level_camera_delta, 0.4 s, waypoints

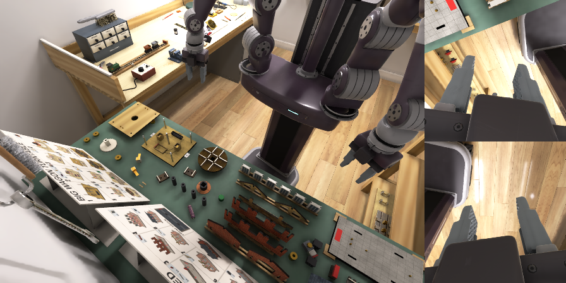R -63 516 778, -1 100 -1, -93 -1 37, 50. L 414 519 322, -1 100 1, -40 -1 92, 49. Base. Camera 1508, 1 77 64, 100 -1 0

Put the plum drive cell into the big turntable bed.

R500536500 L501536500
